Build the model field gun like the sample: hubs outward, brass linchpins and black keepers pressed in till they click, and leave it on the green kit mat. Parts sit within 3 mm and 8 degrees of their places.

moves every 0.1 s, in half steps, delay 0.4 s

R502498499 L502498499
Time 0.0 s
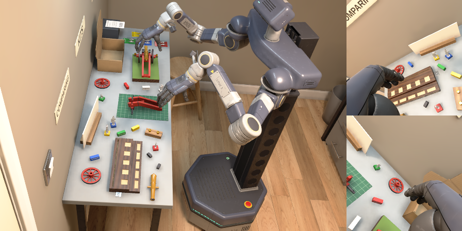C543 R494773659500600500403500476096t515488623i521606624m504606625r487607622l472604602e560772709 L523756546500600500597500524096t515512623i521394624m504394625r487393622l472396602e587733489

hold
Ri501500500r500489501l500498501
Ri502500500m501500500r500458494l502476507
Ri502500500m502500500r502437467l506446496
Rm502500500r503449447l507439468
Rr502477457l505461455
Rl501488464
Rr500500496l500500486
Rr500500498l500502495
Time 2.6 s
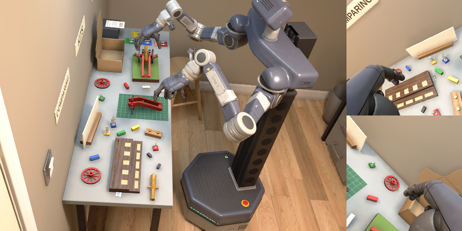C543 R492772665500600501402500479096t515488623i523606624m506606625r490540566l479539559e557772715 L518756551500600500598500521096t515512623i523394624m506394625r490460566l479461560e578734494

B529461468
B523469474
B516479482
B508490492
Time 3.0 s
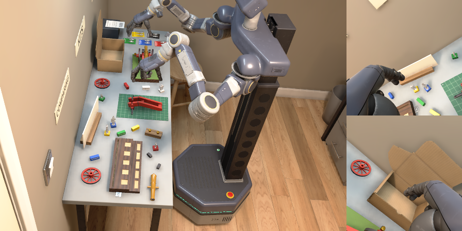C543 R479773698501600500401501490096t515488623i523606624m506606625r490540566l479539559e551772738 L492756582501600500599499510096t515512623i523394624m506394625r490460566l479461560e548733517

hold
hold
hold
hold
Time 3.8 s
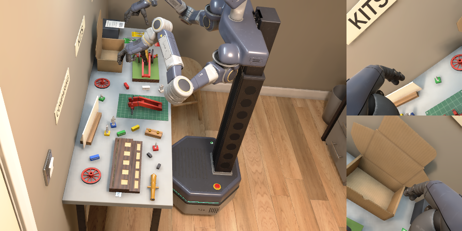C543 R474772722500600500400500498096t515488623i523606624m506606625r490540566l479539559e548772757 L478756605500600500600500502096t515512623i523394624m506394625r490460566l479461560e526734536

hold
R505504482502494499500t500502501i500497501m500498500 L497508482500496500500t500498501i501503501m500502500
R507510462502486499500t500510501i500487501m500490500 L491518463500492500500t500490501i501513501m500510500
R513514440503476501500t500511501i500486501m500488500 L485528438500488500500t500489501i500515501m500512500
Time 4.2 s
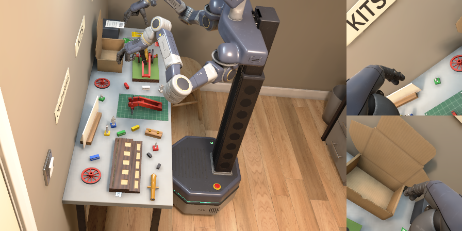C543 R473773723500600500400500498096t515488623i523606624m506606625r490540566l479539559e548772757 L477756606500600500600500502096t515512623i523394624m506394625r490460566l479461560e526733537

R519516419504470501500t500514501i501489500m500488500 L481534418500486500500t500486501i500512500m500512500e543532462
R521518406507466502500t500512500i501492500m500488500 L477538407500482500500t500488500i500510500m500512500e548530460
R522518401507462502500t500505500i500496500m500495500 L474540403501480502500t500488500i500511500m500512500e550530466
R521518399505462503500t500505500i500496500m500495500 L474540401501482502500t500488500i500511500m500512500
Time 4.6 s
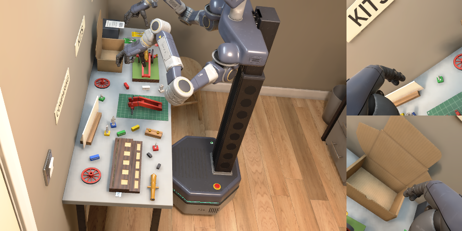C543 R474774719501600501400501493095t515491624i523601626m506603625r490540566l479539559e547773756 L476758602500600500600500505095t515509624i524399626m506397625r490460566l479461560e528735535

R521520399505464503500t500505500i500499500m500498500r500500499e461502476 L474538401500482500500t500489500i500511500m500512500
R521518399505464503500t500514499i500494500m500494499r500500497l500500498e458498473 L474538401500480500500t500490500i500505500m500511500
R522516401505462503500t500503500i500498500m500498500r500500499l501500500e456498467 L474538401498480501500t500492500i500506500m500505500
R524516401503462503500t500497500i500501500r500500501l500500501e457500463 L476536403498482501500t500498500m500504500
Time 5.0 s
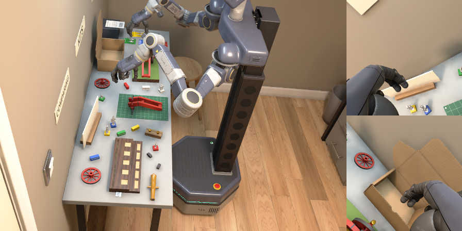C543 R478778699499600505405500467066t515506624i524587626m506588625r490540566l479539559e542775752 L470766583500600500598500518062t515493625i524416626m506413625r490460566l479461560e538742526

R524518401503464503500e456500459 L476538403500482500500t500501500i500501500m501500500
R522518401503462503500t500496500i500501500m500501500e457498455 L474538403501482502500t500494499i500504499m500505499r500500499l500500499
R522520401503462503500e458500452 L474540403499480503500t500498500i500501500m500501500
R522524403502462506500e462500451 L475544405498480501500t500494499i500503499m500503499
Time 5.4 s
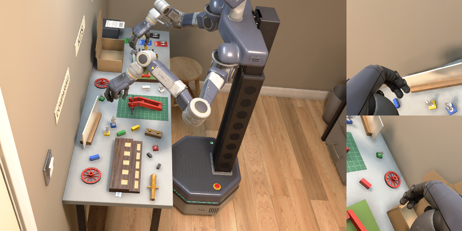C543 R482782677495599509419501442053t515515624i524583626m506584625r490540565l479539558e533775746 L464775560501600500595499532039t515480625i524426626m506427625r490460566l479461560e547749522

R521526406502462506500 L475544407498480501500t500501500i500499500m500499500
R521528406502462506500 L476546409499480503500e494516506
R521532407502460506500 L475550412499482503500e488512508
R522538409500460506500 L475554413500482500500l500500501e479514513
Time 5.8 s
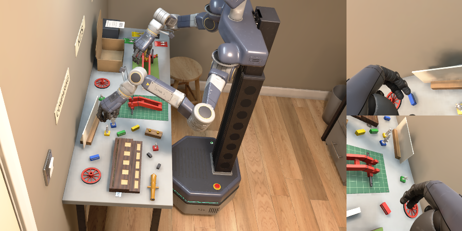C543 R487787654490599510439501421061t515509624i524585626m506585625r490540566l479539560e523775736 L458785538501600501589499545031t515477624i524430625m506430625r490460566l479461559e552754521

R521542412500460506500 L476556417500480500500e474516517
R519542421500462506500 L478556423499480503500e470514518
R517542432500466506500 L482556434499482503500e471514520
R512534452497474505500 L487542452498486501500e471508520
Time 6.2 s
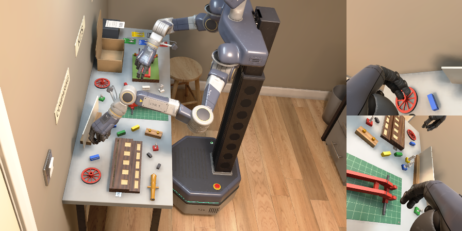C543 R491794632483598508465502406061t515509624i524585626m506585625r490540566l479539560e516775723 L452796517500600500581499558032t515477624i524429625m506429625r490460566l479461559e551757522

R509524470497482503500 L491526471498492501500
R507510487 L495512489499496503500
R504502499 L500502500
R501498502500500500500
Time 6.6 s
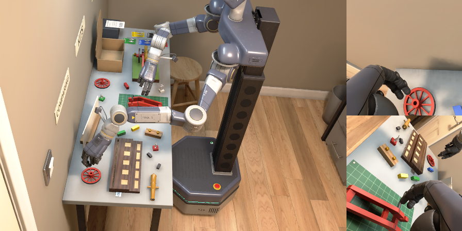C543 R494803614477597503494502400061t515509624i524585626m506585625r490540566l479539560e512776712 L447809499500600501572499569033t515477624i524429625m506429625r490460566l479461560e545760525

hold
hold
hold
hold
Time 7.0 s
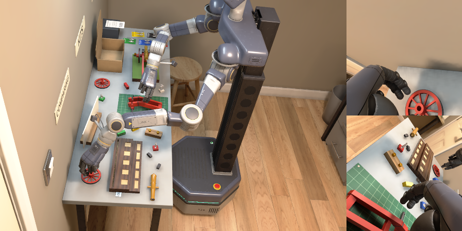C543 R495807609475597500502501400061t515509624i524585626m506585625r490540566l479539560e513777709 L445813494500600501569500572033t515477624i524429625m506429625r490460566l479461560e542761527

R503498503 L503494503
R506498505 L504494505
hold
hold
R501498502
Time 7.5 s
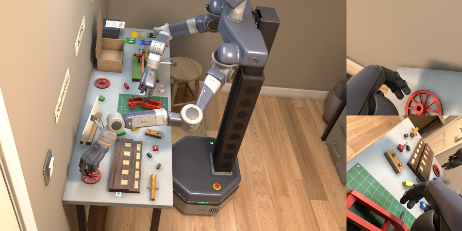C543 R495807609475597500502501400061t515509624i524585626m506585625r490540566l479539560e512777709 L445813495500600500569500572033t515477624i524429625m506429625r490460566l479461560e542761527

hold
R501506504 L501504504
R500526506499500503500 L501516504
R498538507 L499528504
R499540504 L499534504
R501538502 L499534504499500498500
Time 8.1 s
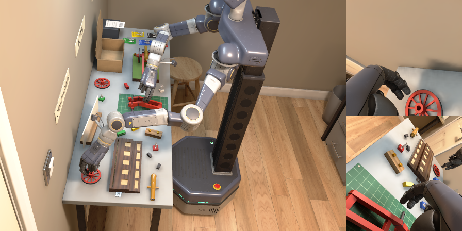C543 R496806610475597500502501400061t515509624i524585626m506585625r490540566l479539560e512777709 L445813495500600500569500572033t515477624i524429625m506429625r490460566l479461560e542761527

R503532501 L501528504
R503524501 L503516503
L503506503
hold
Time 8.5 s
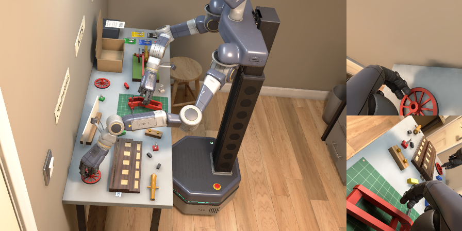C543 R495814610474597500502500400061t515509624i524585626m506585625r490540566l479539560e515781711 L445819495500600500569500572033t515477624i524429625m506429625r490460566l479461560e542764528

hold
Rt500503500i500497500m500497500 Lt500497500i500502500m500502500
Rt500505500i500496500m500495500 Lt500496500i500504500m500504500
Rt500505500i500496500 Lt500496500i500504500
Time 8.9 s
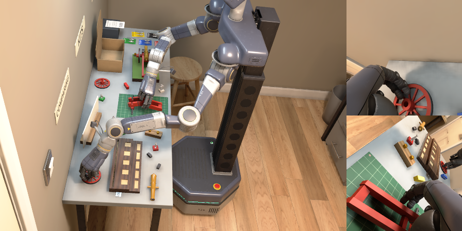C543 R495819610474597500502501400061t515509624i524585626m506585625r490540566l479539560e517784711 L445823496501600500569499572033t515477624i524429625m506429625r490460566l479461560e541766530

Rt500504500i500495500m500495500 Lt500496500i500504500m500504500
Rt500504500i500495500m500495500 Lt500497500i500504500m500504500
Rt500504500i500495500m500495500 Lt500497500i500504500m500504500
Rt500504500i500494500m500495500 Lt500497500i500504500m500504500
Rt500504500i500494500m500495500 Lt500497500i500504500m500504500
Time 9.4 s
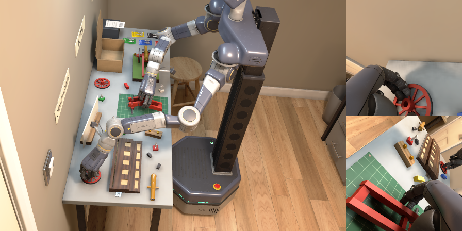C543 R495819610474597500502500400053t515513624i524581626m506581625r490540566l479539560e517784711 L445823496501600500569499572026t515474624i524432625m506432625r490460566l479461560e541766530

Rt500503500i500498500m500499500 Lt499497500i500504500m500504500
Rt501510499i499497499m500497499r500500498l500500498 Lt499496500i500505500m500504500
Rt501517497i499494498m500494498r500500497l501500497 Lt500501500i500499500m500504500
Rt501518496i499492498m500493497 L503498501t501496499i499501499m500501499l500500499
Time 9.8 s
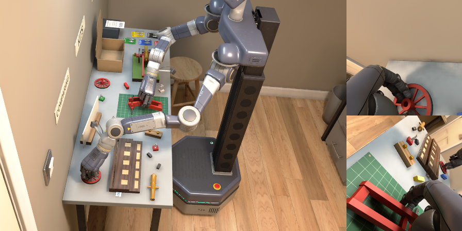C543 R495819610474597500502500400045t515516625i524576626m506576625r490540566l479539560e517784711 L445823496501600500569499572018t516470624i524437625m506437625r490460566l479461560e541766530

Rt501519496i499490498m500491497r500500497l501501497 Lt501489497i499504498m500503498r500500498l500499498
Rt501518497r500500497 Lt501486496i499506498m500503498r500500497l501500497
Rl500500498 Lt500490497l501499497
Rr500500497l500500498 Lt500490497m500505498r500500497
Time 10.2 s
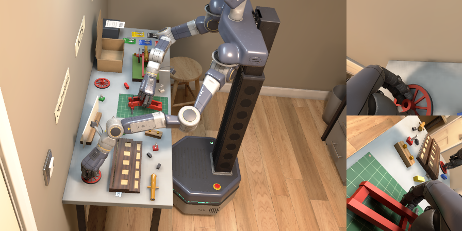C543 R495819610474597500502500400043t515517625i524575625m506575625r490540565l479539558e517784711 L445823496501600500569499572014t515469625i524440626m506440625r490460566l479461560e541766530

Li499506498r500500497l500500498
Rr500501497l500501498 Lt501489497l500500498
Lr500500497l500500498
L503494501i499506498l500499498
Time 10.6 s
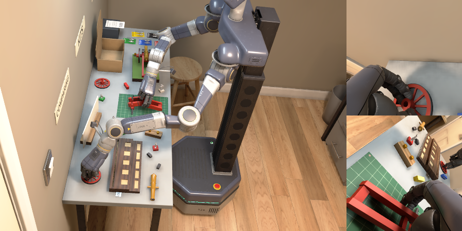C543 R495819610474597500502500400042t515518624i524575625m506575625r490540561l479540555e517784711 L445823495501600500569499572011t515467624i524440625m506440625r490460563l479460557e541766530

R501490504m500491498r500501498l500501498 L503480501t501488496r500499497l500499498
R503478503 L502464506i498507498m500506497l500499498
R503468501 L506452525510498497500t501487496m500507497l500499498e496476493
R501462504501500502500r499501499e485478500 L510446547520498492500i498508498r499499499e492470494
R502458514499504503500e488478508 L514450571527498487500t500486495l500499499e485474500
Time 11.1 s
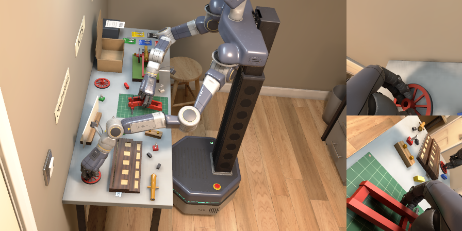C543 R495819610474597500502500400042t515518624i524575625m506575625r490541558l478541553e517784711 L445823495501600500569499572011t516467624i524440625m506440625r491460559l479460554e541766530

R503454524499508503500 L516456591535498483500t500485495i499509497m499508497r499499499e479480507
R502456533501510504500 L516462600536498482500r500499499e476488512
R502458539501510504500 L518466603537498484500e478490511
R503460543499510504500 L518472603537498484500t501485495
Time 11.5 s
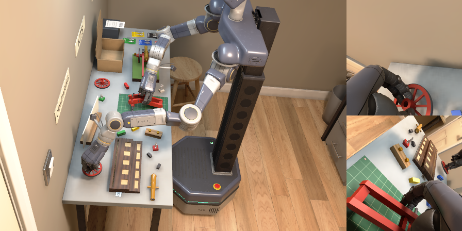C543 R495813611474597500502501400042t515518625i524575625m506575625r490542556l478541551e515781711 L446814501504600508568492573011t516467624i524440625m507441625r490459557l478459551e541761528

R504462545499510504500 L518474603535498483500
R502466546501512504500 L518476605535498483500
R500468548501512504500 L520478605535496485500e484510515
R501470550501512504500 L520480605533496485500e486510515
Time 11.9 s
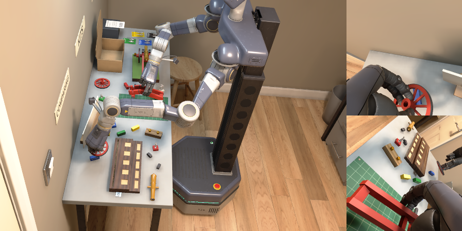C543 R495804617472596502495500400042t515518625i524575625m506575625r490542556l478542551e514778716 L449806523515593534564465568010t515466624i524441625m506441625r490458556l478458551e538758529

R503472549501512504500 L520482605533498485500e486514517
R503474549501512504500 L518482605534498487500
R501474552501510504500 L520484605532498488500
R501472552501510504500 L520484605532498488500
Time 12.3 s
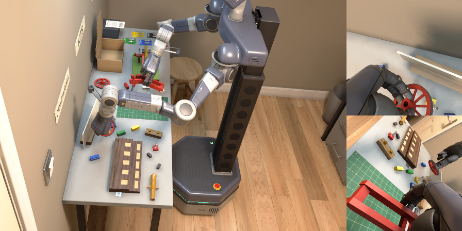C543 R495796627469595504486500401042t515518625i524575625m506575625r490542556l478542551e516776723 L453800546524578557557441557010t515466624i524441625m506441625r490458556l478458551e534760532

R503472549503512503500 L521484607534498487500e491532524
R504474545503512503500 L523486606534498487500e493532523
R502476541501510504500 L522488604534498487500e494536527
R501480531501508502500 L522488604534496487500e495540531
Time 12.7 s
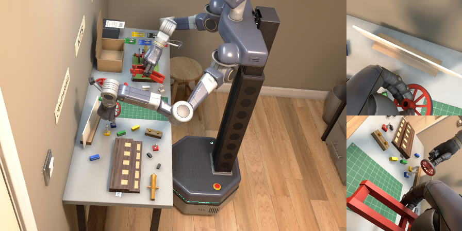C543 R495790638467594508478500403042t515518625i524575625m506575625r490542556l478542551e519775730 L458796570530559575550423541010t515466624i524441625m506441625r490458556l478458551e532765535

R503486522 L523488606534496487500e496544535
R502492512501502502500 L523488606534498487500e497544537
R501496504 L524488604534498487500e499542538
L525490593526498490500
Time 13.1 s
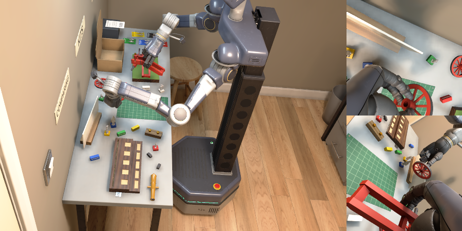C543 R495784649465593511469500405042t515518625i524575625m506575625r490542556l478542551e522773736 L462792594533535588541411520010t515466624i524441625m506441625r490458556l478458551e531772541

L522492577517498495500
L520496559
L517498543502500499500
L509500522
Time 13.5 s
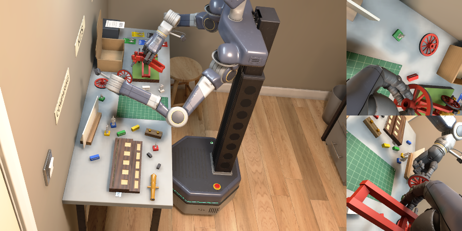C543 R494783652464593512467500406042t515518625i524575625m506575625r490542556l478542551e523772737 L467789618533508594531405497010t515466624i524441625m506441625r490458556l478458551e531782548

L504500507
hold
L502498499
hold
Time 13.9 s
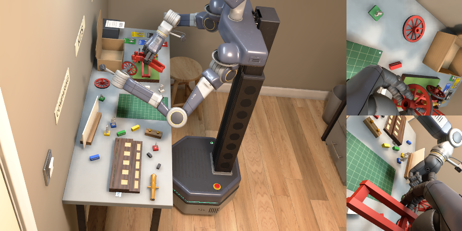C543 R495783652464593513467500406042t515518625i524575625m506575625r490542556l478542551e523772737 L471787632533500595529405490010t515466624i524441625m506441625r490458556l478458551e532787553

hold
hold
R504498499 L503500497
hold
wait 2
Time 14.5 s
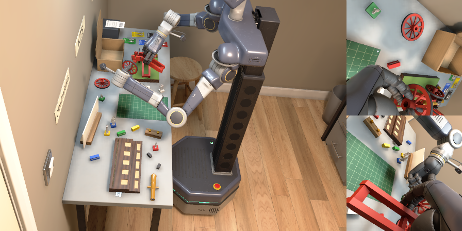C543 R494783652464593513467500406042t515518625i524575625m506575625r490542556l478542551e523772737 L471787633533500594529405490010t515466624i524441625m506441625r490458556l478458551e531787554

L507500510499498503500
L513500521497496503500
L513498523
L510498520
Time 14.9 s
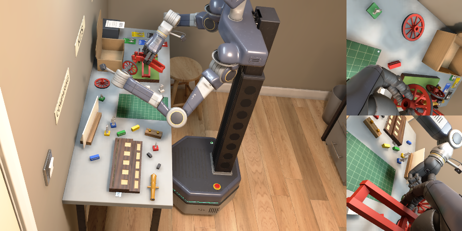C543 R495783652464593513467500406042t515518625i524575625m506575625r490542556l478542551e523772737 L471788633533500594529405490010t515466624i524441625m506441625r490458556l478458551e532787554

hold
hold
L502498499
hold
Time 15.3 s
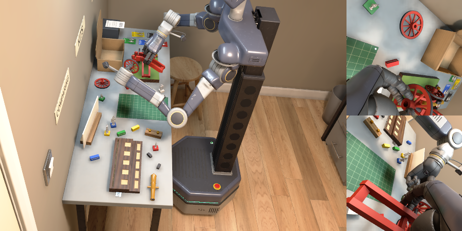C543 R495783652464593513467500406042t515518625i524575625m506575625r490542556l478542551e523772737 L473788637531502595530405492010t515466624i524441625m506441625r490458556l478458551e532789554

L503498503
L506498513
L512500524e497498503
L513500529
L511498528
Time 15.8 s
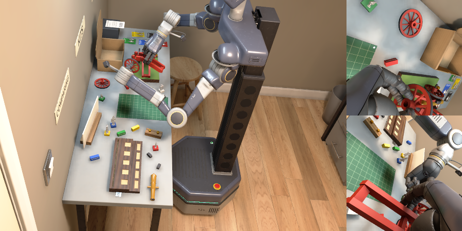C543 R495783652464593513467500406042t515518625i524575625m506575625r490542556l478542551e523772737 L473788638531502595530405492010t515466624i524441625m506441625r490458556l478458551e532789555

L507498517
hold
Rt501518496i500491499m499491498r500501500
hold
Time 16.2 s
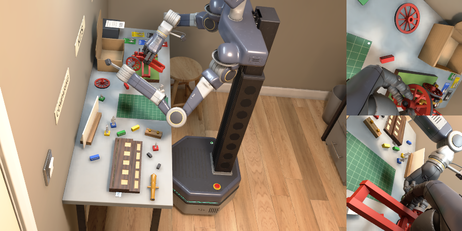C543 R495783652464593513467500406042t515518625i524575625m506575625r490542556l478542551e523772737 L475788643531502595530405492010t515466624i524441625m506441625r490458556l478458551e532789555

Lt500489497i498507498m500506498
Lt500496499i499502499m500502499
Lt500501500i500499500m500499500
Lt500502500i500498500m500498500
Lt500503500i500497500m500497500
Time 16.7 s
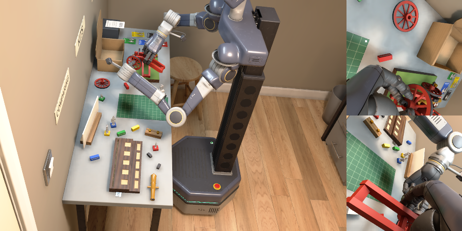C543 R495783652464593513467500406042t516518624i524575625m506575625r490543556l478542551e523772737 L475788644531502595530405492010t515466624i524441625m506441625r490458556l478458551e532789556

Lt500504500i500496500m500496500
L501500497t500508500i500489500m500489500r500500503l501502502
L496500480i500491500m500488500r500501504l500501503
L490498461t500505500i500494500m500493500r500502507l501502506
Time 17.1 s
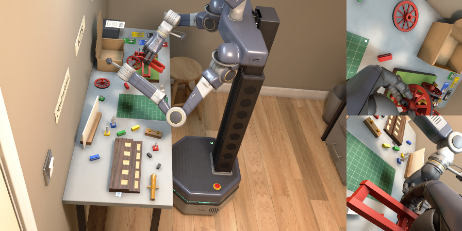C543 R495783652464593513467500406042t516518624i524575626m506575625r490543556l478542551e523772737 L475788644531502595530405492014t515469624i524439625m506439625r490458556l478458551e532789556

L486498456m500499500r500500504l500501503
L488498460r500500504l501502503
L495498476r500500502l500501503
Lr500500502
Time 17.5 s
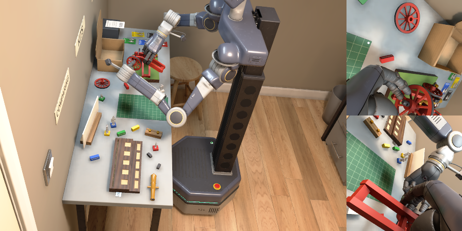C543 R495783652464593513467500406042t516518624i524575626m506575626r490543556l478542551e523772737 L474788641531502595530405492032t515476624i524429625m506428625r490458559l478459553e532789556

Lr500500502
hold
R501498502500502500500 L500500500499502503500r500501501
R490496514500512500500 L490502503489508505500
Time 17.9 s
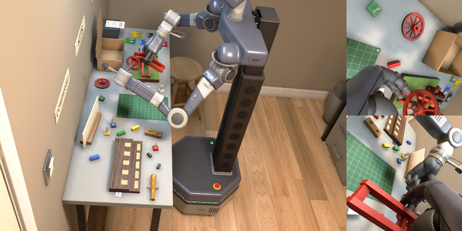C543 R495783651465593513467500406042t516518624i524575626m506575626r490543556l478542551e523772737 L472788634531502595530405492034t515477624i524428625m506428625r490459564l479461558e533788553

R477496528499522498500 L481506508481518508500
R466494540499530496500 L473508515473528513500
R462494547499534498500e507490517 L468510518465534517500
R461492550497536499500 L464508520464536520500
